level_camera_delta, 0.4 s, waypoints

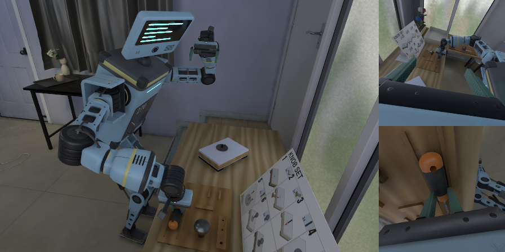R -24 662 586, 6 95 31, -98 0 20, 26. L 72 201 1072, -13 38 -92, -99 -3 13, 110. Base. Camera 692, 1 47 88, 100 -3 0

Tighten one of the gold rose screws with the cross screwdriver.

R503458507501505501474 L515510489506477515457 B500500500
